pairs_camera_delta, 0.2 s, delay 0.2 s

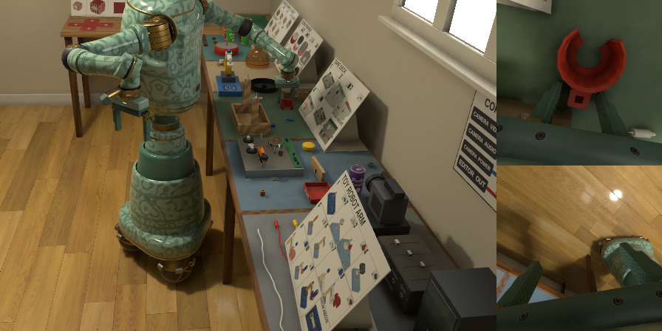R -365 -106 1625, -5 86 50, -85 -30 44, 110. L 180 -318 2523, -6 86 51, -99 2 -14, 50. Base. Camera 982, 6 -87 -50

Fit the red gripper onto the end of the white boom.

L: position x=+0 y=+2 z=+1 rotation rx=+0.0 ry=+0.0 rz=-0.1 | base forward=+0 left=+0 turn_left=+0.0
